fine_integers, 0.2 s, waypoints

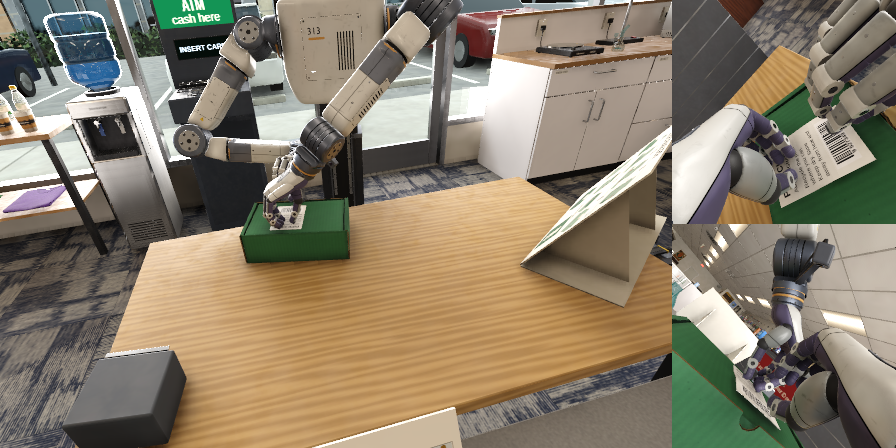R 386 -125 118, 82 -20 -54, 57 13 81, 21, tips 15 29 124, 21 65 125, 4 65 125, -12 65 122, -27 68 109. L 473 -129 95, -2 0 -100, 2 100 0, 11, tips 13 -34 123, 21 -60 125, 4 -61 125, -13 -62 122, -28 -63 110. Base. Camera 1212 26 528, -85 -4 -53, -1 100 -7
38589,-12505,11837,15380,15878,6127,2070,1471,2920,12411,2101,6476,12508,382,6502,12547,-1207,6543,12169,-2736,6750,10946,47271,-12949,9512,-284,-31245,19,1120,1265,-3403,12344,2107,-5992,12464,398,-6055,12455,-1263,-6180,12182,-2798,-6317,10952,0,0,0

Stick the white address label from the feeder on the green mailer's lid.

38659,-12545,11832,15446,15904,6225,2125,1422,2834,12412,2098,6483,12507,385,6510,12545,-1203,6463,12185,-2741,6764,10872,47251,-12842,8756,-263,-31169,44,829,1567,-3904,12245,2108,-5808,12423,400,-6055,12505,-1265,-6174,12184,-2793,-6313,10954,26,-83,2
